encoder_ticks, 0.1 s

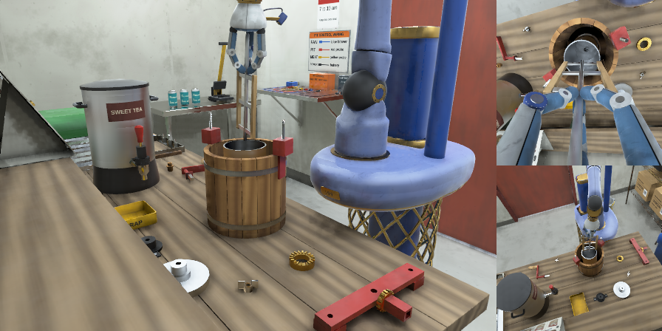R joints 10 -10 -12 109 -10 79 -65, 332 -158 1207, -3 -13 -99, 71 70 -11, 5, tips 0 -10 146, 9 5 146, -10 6 146. Torso joints 576. Base. Camera 934 605 1266, -59 -75 -31, -78 62 -2
2162,1939,1909,3288,1938,2952,1307,5,0,-10,146,9,5,146,-10,6,146,576,0,0,2048

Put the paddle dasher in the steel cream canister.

2162,1936,1912,3313,1927,2922,1317,0,0,-2,141,-2,-1,139,1,0,140,576,0,0,2048
